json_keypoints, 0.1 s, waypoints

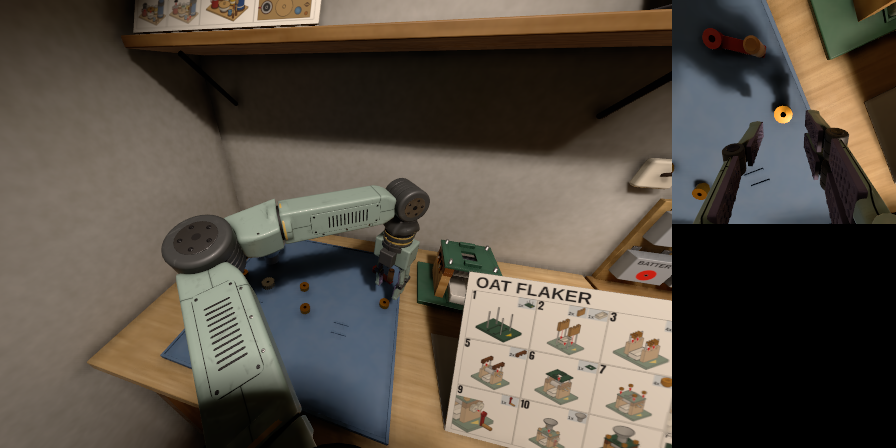R 643 -131 99, 0 0 -100, -65 -76 0, 44. Base. Camera 245 2 551, 83 1 -56, 1 -100 0
{"arm": {"points": [642.3, -130.9, 219.4, 663.5, -106.6, 99.5, 622.0, -155.2, 99.3]}, "base": [0.0, 0.0, 0.000]}

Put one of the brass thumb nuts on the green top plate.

{"arm": {"points": [640.3, -129.7, 211.4, 661.4, -104.6, 91.7, 620.0, -153.3, 91.2]}, "base": [0.1, 0.2, 0.001]}
